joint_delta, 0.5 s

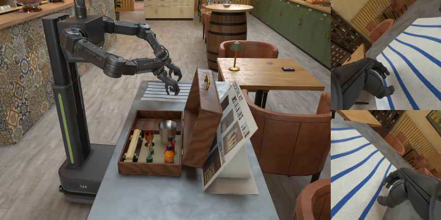R joints 71 30 -93 92 37 -65 74, 585 -79 36, 0 0 -100, 100 3 0, 28, tips 13 20 104, 20 61 105, 5 62 105, -8 34 55, -18 33 50. L joints 77 39 -101 97 39 -60 79, 577 145 36, 0 0 -100, -100 -3 1, 27, tips 13 -20 104, 20 -61 105, 5 -60 105, -8 -34 55, -18 -33 50. Torso joints 730. Base. Camera 775 -1584 694, -13 88 -45, 99 15 -1

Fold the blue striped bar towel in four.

R474491495471475526504504t500496500i500500500m500500500r500499500l500500501 L471486498472473520510505t499504501i500499500m500498500r500500501l500500500 B500500500
